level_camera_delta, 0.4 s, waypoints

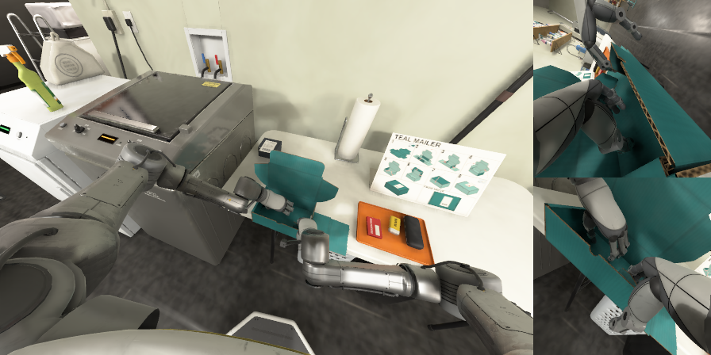R 136 688 327, -2 100 4, 18 -4 98, 67, tips 12 9 134, 25 94 136, 7 93 136, -11 93 131. L 60 705 470, 20 91 36, -93 7 35, 58, tips 13 -14 134, 25 -89 136, 7 -88 135, -11 -89 131. Base. Head 11 46. Camera 1467, 0 72 69, 100 0 0

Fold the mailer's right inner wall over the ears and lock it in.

R530480510508486510533t497483500i500517499m500518500r500517500 L499510499500500501502t500501500i504497500m500500500r500500500 B500500500
